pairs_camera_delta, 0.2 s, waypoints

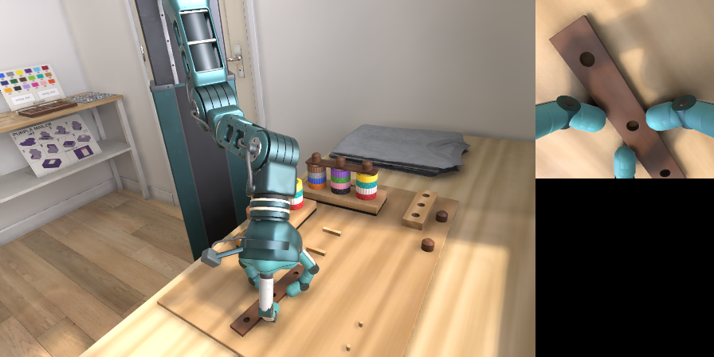R 16 201 552, 10 89 45, 21 -46 86, 36, tips 0 -26 137, 24 14 137, -21 12 137. Base. Camera 436, -10 -89 -45

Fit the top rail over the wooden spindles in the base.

position x=+0 y=+0 z=+0 grip=-16 thumb thumb_x=+0 thumb_y=+3 thumb_z=-2 index index_x=-7 index_y=-4 index_z=-4 middle middle_x=+5 middle_y=-3 middle_z=-4 | base forward=+0 left=+0 turn_left=+0.0
